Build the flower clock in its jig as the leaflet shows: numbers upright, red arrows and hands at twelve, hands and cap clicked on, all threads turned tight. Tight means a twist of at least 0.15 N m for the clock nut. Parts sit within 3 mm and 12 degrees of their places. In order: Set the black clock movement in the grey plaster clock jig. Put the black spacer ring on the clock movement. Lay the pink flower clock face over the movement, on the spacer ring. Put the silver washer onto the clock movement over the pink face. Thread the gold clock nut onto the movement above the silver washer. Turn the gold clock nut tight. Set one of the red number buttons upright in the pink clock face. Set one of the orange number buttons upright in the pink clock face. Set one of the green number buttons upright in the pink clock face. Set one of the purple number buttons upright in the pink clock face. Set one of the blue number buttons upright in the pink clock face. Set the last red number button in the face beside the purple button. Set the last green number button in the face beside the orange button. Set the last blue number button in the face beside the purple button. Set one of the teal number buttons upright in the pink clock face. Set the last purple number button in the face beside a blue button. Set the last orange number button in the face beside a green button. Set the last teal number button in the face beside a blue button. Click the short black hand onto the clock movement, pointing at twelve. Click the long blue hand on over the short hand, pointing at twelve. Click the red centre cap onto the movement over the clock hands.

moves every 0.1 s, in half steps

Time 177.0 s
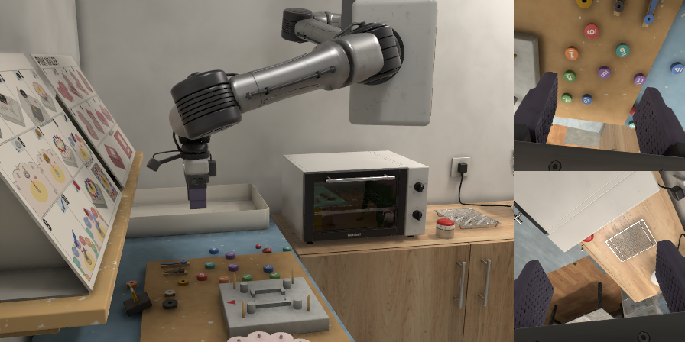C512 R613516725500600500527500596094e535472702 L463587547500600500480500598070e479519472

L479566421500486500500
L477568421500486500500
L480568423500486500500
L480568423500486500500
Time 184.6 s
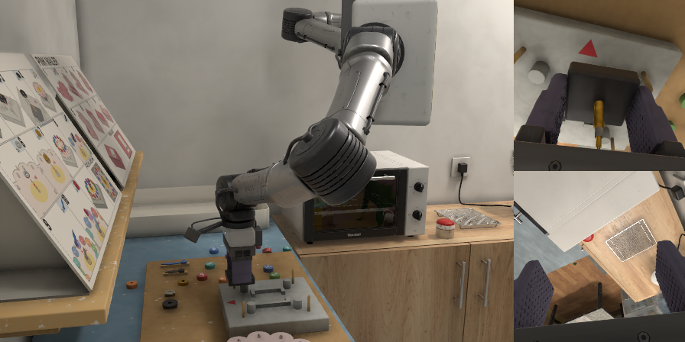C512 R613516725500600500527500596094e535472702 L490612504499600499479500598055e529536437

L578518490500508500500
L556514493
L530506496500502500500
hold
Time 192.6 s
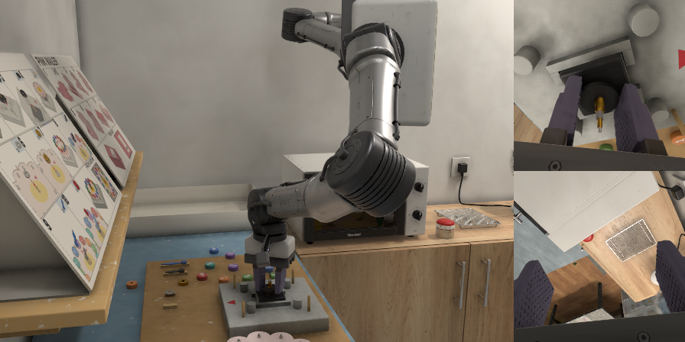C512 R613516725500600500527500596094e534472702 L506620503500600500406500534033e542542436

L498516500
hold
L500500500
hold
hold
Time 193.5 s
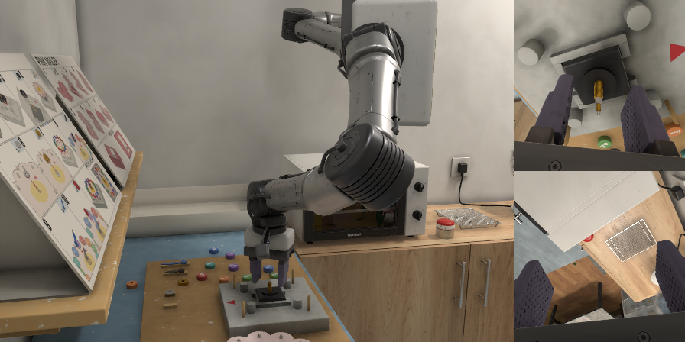C512 R613516725500600500527500596094e534472702 L506613502500600500406500533046e541537434

L507462452500502500540
L511482421500500500540
L513504405500500500540
L511524405500500500535
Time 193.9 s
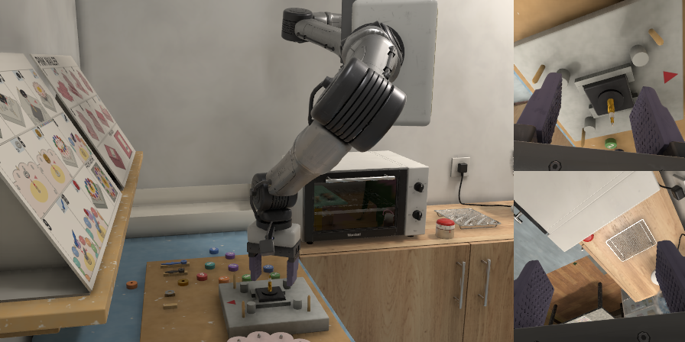C512 R613516725500600500527500596094e535472702 L508608490499600500406499533063e534512428

L511538409
L513542415
L510536429
L507526452
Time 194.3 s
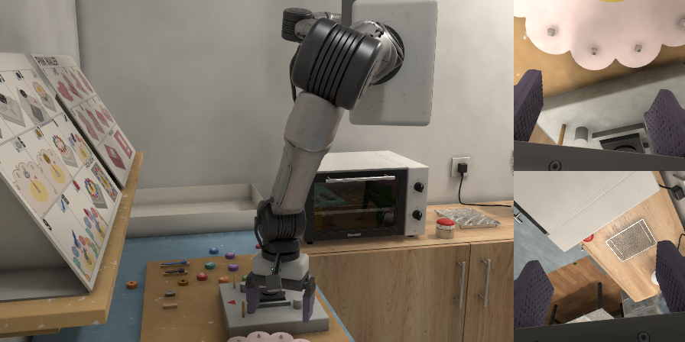C512 R613516725500600500527500596094e535472702 L511617469499600500406499534094e528502429

L503514476
L502504492
hold
hold
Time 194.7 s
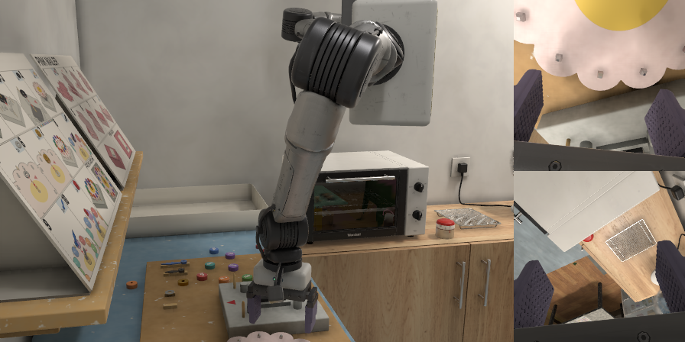C512 R613516725500600500527500596094e535472702 L511619466500600500406500534094e528501429

L496510492
L493520482
L495522482
L497520488
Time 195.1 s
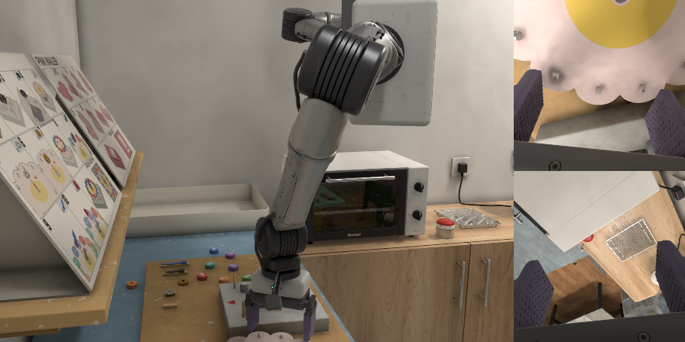C512 R613516725500600500527500596094e534472702 L510622463500600500406500534094e530504428

L498518494
L500516498
L500510498
L500504500
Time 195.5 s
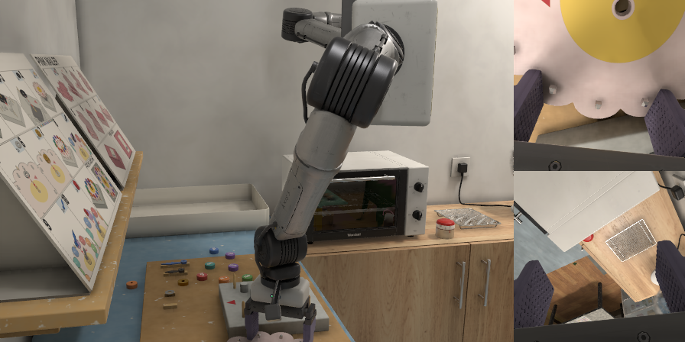C512 R613516725500600500527500596094e535472702 L510625462500600500406500534094e533508428

L500504502500500500480
hold
hold
hold
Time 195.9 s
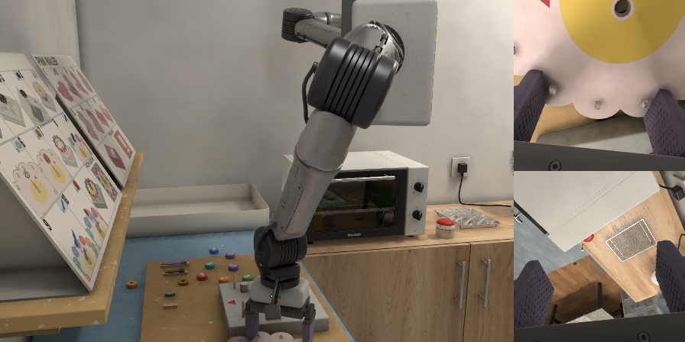C512 R613516725500600500527500596094e534472702 L510625462500600500406500534087e533508428

hold
hold
hold
hold
L500480500
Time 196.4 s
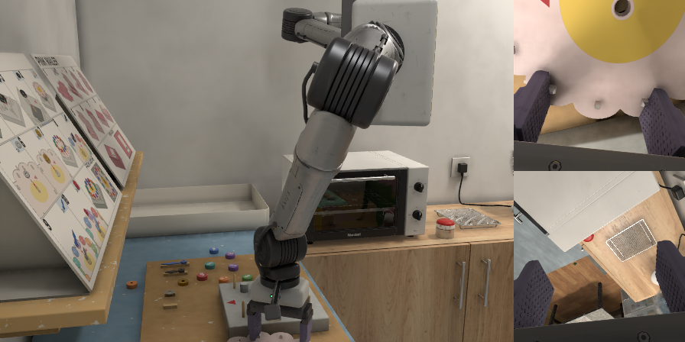C512 R613516725500600500527500596094e534472702 L510625462500600500406500534083e533508428

L500456500
L496438498
L498430498498502500500
L500430502498506500500
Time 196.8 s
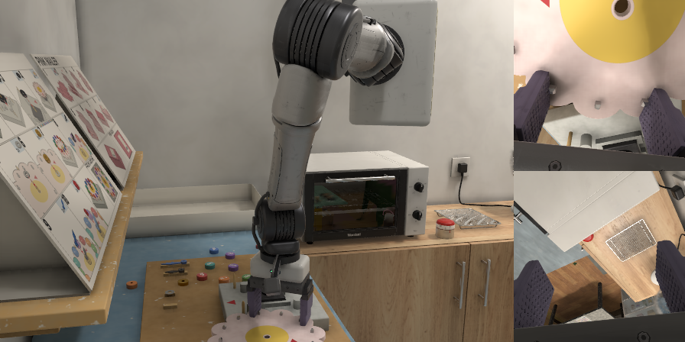C512 R613516725500600500527500596094e535472702 L510613463500600501406500534083e522492431

L500436504498512500500
L498454508498534500500
L497472516498556500500
L499486520498566500500
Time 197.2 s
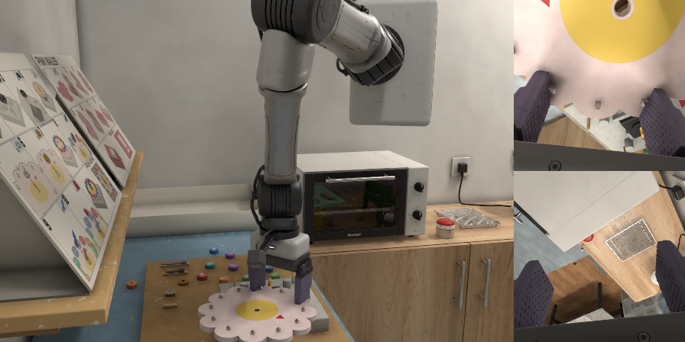C512 R613516725500600500527500596094e534472702 L510603466500600500421500562083e515481436

L499494522498568500500
L499498520498570500500
L499498520498568502500e467500520
L499498520500568502500e465502524
